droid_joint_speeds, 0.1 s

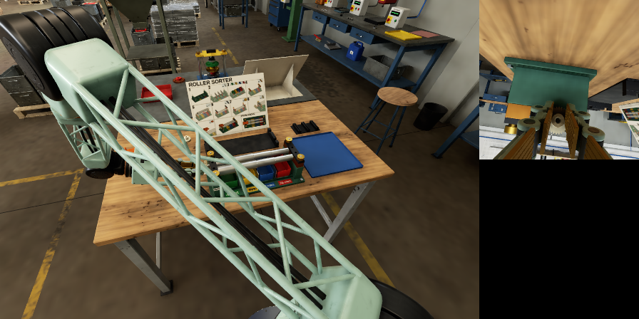R joints -39 60 95 -47 87 160, 672 205 97, 0 -94 -34, 100 0 -1, 21. Torso joints 166. Base. Head -15 45. Camera 59 189 738, 68 -18 -71, -26 -97 0

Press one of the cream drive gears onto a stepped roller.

[0.00, 0.00, 0.00, 0.00, 0.00, 0.00, 0.83, 0.000, 0.000, 0.000, 0.00, 0.00, 0.00]
